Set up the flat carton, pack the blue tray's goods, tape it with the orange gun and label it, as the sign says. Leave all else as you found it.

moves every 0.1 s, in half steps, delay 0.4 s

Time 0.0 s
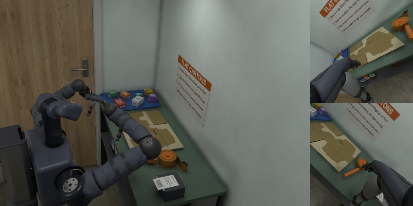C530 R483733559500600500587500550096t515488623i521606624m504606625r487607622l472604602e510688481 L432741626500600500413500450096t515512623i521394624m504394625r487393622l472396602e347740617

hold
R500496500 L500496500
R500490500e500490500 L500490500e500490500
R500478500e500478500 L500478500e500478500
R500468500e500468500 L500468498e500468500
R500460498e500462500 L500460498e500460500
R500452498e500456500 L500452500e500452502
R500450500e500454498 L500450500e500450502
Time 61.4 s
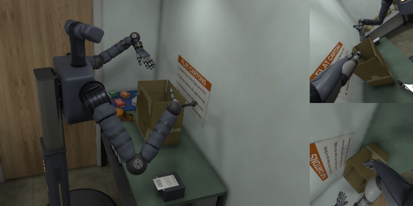C530 R540692595486486598526595518096t515475616i521618617m504618618r487619614l472615594e497720492 L495696701511598482449521583029t555396574i527357597m505347603r483355597l461379588e418693707

R494500544500490500500 B500500476
R494500542500492500500 B500500477
R494498542500492500500 L498500500 B500500478
R494498542500492500500 L496500503l500501501 B500500479
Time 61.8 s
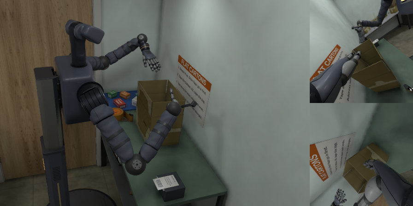C530 R541692594487485598526595518096t515475616i521618617m504618618r487619614l472615594e496721492 L505696694509598481456521587029t555396574i527357597m505347603r483355597l461379588e429693706

R494500542500490500500 L496500503500498500500l499498497 B500500480
R494500540500490500500 L496500503 B500500481
R495500536500492500500 L496500503 B500500482
R494500534498494500500 L497500505 B500500484
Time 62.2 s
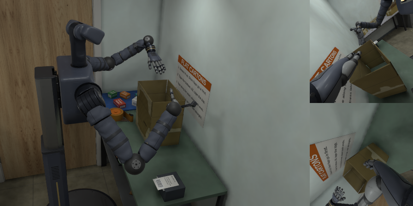C530 R541692594487485598526595518096t515475616i521618617m504618618r487619614l472615594e495721494 L513696687508598481462521590029t555396574i527357597m505347603r483355597l461379588e438693704

R496500531500494500500 L495500505500498500500 B500500486
R496500529500494500500 L493500505l500498497 B500500488
R495498525500494500500 L493500507 B500500489
R496500523 L493498507500498500500 B500500491
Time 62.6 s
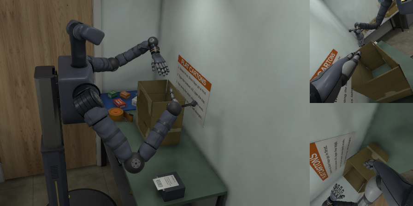C530 R540692595486485598526595518096t515475616i521618617m504618618r487619614l472615594e494721495 L519696681507598480466521592029t555396574i527357597m505347603r483355597l460380588e445693703

R498500519500496500500 L493500507 B500500494
R497498515500496500500 L491500508500498500500 B500500497
R496500513 L491500508
R498500511500498500500 L491498508500498500500
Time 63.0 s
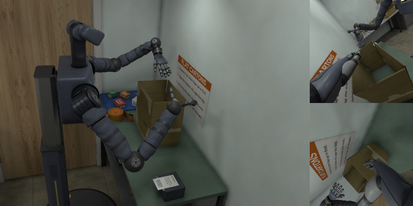C530 R540692596485486598526595518096t515475616i521618617m504618618r487619614l472615594e494721497 L522696678506598480469521593029t555396574i527357597m505347603r483355597l461380588e448693702

R499500506 L493500507
R499500504 L497500505
hold
hold
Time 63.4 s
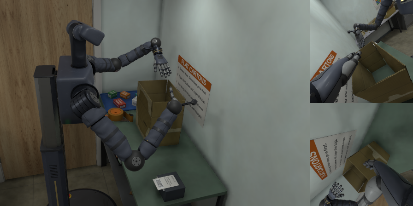C530 R540692598484486598526595518096t515475616i521618617m504618618r487619614l472615594e494721499 L522696679506598480469521593029t555396574i527357597m505347603r483355597l461380588e448694702

hold
Rt504502501i501501499m500501500
Rt531522506i502507496m500506499r500502499
Rt557552498i504516489m501514497r499509496l498502498
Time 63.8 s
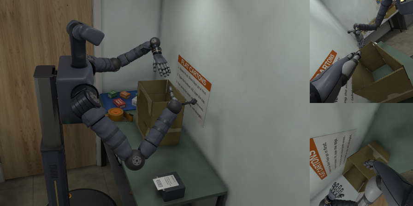C530 R540692599483485597525595519096t515475616i521618617m504618618r487619614l472615594e495721500 L521696680506598480468521592029t555396574i527357597m505347603r483355597l461380588e447694703

Rt560581480i505520484m501528489r497517492l494503497
Rt530594460i504515488m501527486r496518489l491505495
Rt489583458i502509492r496517487l491506493
Rt475552472i501505495m500506495l494505494
Rt478524488m500503497
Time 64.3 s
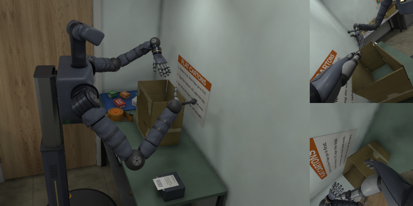C530 R540692599483485597525595519096t558506620i523629610m504628617r487624612l471616593e495721500 L521696680506598480468521592029t555396574i527357597m505347603r483355597l461379588e447694703

Rt489507498m500503498
R496500511t494502501i500501499m500502498 L504500487
R488502535t497501501 L515500460
R486500543 L517500452500498498500
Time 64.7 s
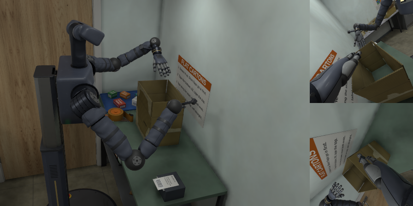C530 R540692599483485597525595519032t564600575i527642599m505651604r482644598l461622586e495721500 L521696680506598480468521592029t555396574i527357597m505347603r483355597l461379588e447694703

R491500526 L511500471
hold
Rt501500500 L498500498
hold
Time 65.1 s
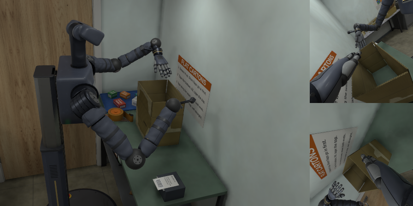C530 R538693604483485597525595519030t556604575i527644597m505653602r482644598l460623585e495721502 L523696674506598480468521592029t555396574i527357597m505347603r483355597l461379588e448694702

hold
Ll500501501
R502500498t498501500 Ll499498497
hold
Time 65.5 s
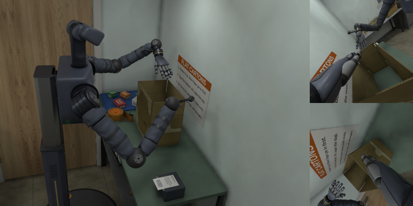C530 R537692606483485597526595519030t557604575i527644597m505653602r482644598l460623585e496721504 L523696672507598480467521592029t555396574i527357597m505347603r483355597l461379588e449695701

hold
R500500500t501500500
hold
Ll501500500
Rt499500500 Lt512507502i499501501
Rt498501500 Lt529533515i497505505m499504502r501502502
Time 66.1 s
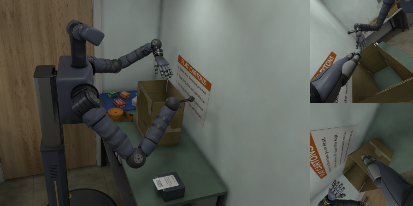C530 R538693606483485598525595519030t557603574i527644597m505653602r482644598l460623585e496721504 L523696672507598480467521592029t555396574i527357597m505347603r483355597l460379588e449695701

Lt525567531i496510508m499510504r502506504l502498498
Rt500501500 Lt494595539i496509507m499516505r504508505l505496496
Rt499500500 Lt448603524i497508505m500515502r504511505l507495495
Rt501500500 Lt438578505l506495494
Rt499500500 Lt451545491m500505499l503497496
Rt501500500 Lt476520489m500503500
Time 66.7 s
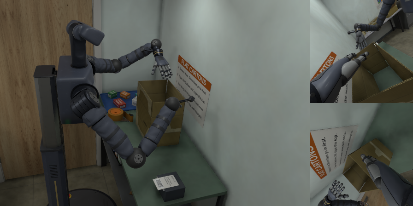C530 R538692606483485597525595519030t556604574i527644597m505653602r482644598l460623585e496721504 L523696672507598480467521592052t581424589i524362602m504352605r484358599l462381590e449695701

Rt499500500 Lt492508493
R500500500 L500500500t497500498i500503502m500503502r500503502l501501501
R511500514500498500500 L500528498t499491507i500511509m500511509r500511509l503508509
R527502533 L501566494500498500500t499488509i500512510m500512510r500513510l503509510
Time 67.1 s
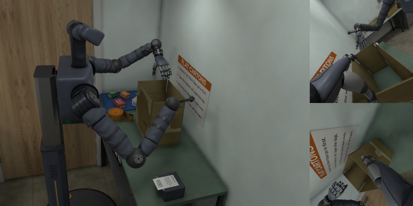C530 R538692606483485597525595519030t556604574i527644597m505653602r482644598l460623585e496721504 L523696672507598480467521592096t525529613i521369607m504367608r487369604l468376584e449695701

R524502540500498500500 L504570489t500490508i500512509m500512509r500512509
R506500531 L506548487t500493505i500508506m500508506r500505504l501509508
R494498524 L506522478t500495503i500506504r500505503l500504503
R490496520 L509504472t500496502i500504503m500504503r500504503l500504504
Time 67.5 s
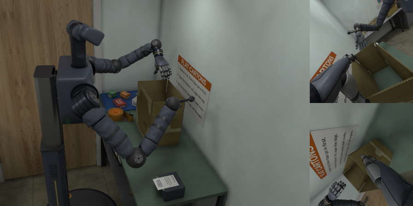C530 R538692606483485597525595519029t555604574i527644597m505653602r482644598l460623585e497721505 L523698672507598480468521592096t516534609i521373609m504372610r487372607l470377586e448696701

R489500525 L510500469498500498500t500502499i500502501m500501500r500506504l500504503
R489504529m499498502 L511502471496500499500t500504497i500502500
R489508529m499498503 L510506476496500499500t500501499i500507503m500505502r500505503l500505504
R489510529m498498503 L509508474t499494502r500507502l500506504
